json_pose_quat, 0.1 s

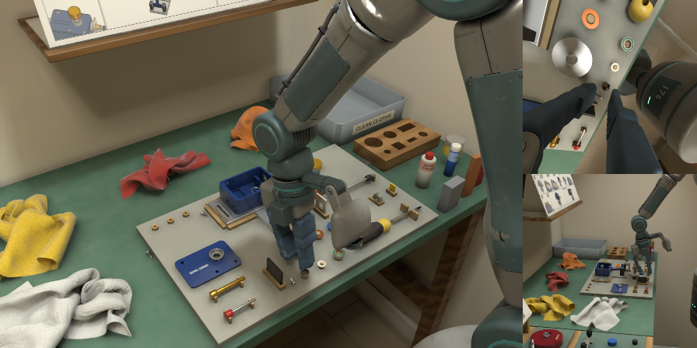R 398 -8 66, -23 -2 -97, -97 -5 23, 23. Base. Camera 13 436 695, 59 -53 -60, -66 -75 0
{"arm": {"position": [0.398, -0.008, 0.066], "rotation": [0.086, 0.720, -0.684, -0.074], "gripper": 0.023}, "base": [0.000, 0.000, 0.000]}

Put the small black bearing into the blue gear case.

{"arm": {"position": [0.390, -0.006, 0.053], "rotation": [0.090, 0.749, -0.651, -0.081]}}
